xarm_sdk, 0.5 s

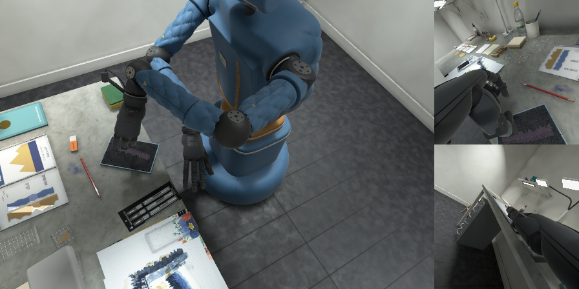R 463 285 746, 21 42 -88, 39 79 47, 26, tips 58 103 74, 33 140 100, 6 153 102, -22 144 97. L 647 147 882, 18 -14 -97, -50 -86 3, 16, tips 17 -24 108, 26 -69 109, 6 -44 75, -13 -40 67. Camera 706 698 1672, -33 -44 -84, -87 49 8
right.set_servo_cartesian([463.0, 285.0, 745.9, 152.1, 0.0, 154.1])
right.set_gripper_position(234)
right.move_thumb(57.5, 103.5, 73.9)
right.move_index(33.0, 140.0, 100.1)
right.move_middle(5.6, 152.9, 101.7)
right.move_ring(-21.9, 144.1, 96.7)
left.set_servo_cartesian([647.4, 146.7, 882.1, 178.4, -13.2, -29.8])
left.set_gripper_position(143)
left.move_thumb(17.3, -23.7, 107.6)
left.move_index(26.0, -68.9, 109.3)
left.move_middle(5.6, -43.8, 75.0)
left.move_ring(-13.1, -40.4, 67.0)

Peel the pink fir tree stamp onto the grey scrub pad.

finish()
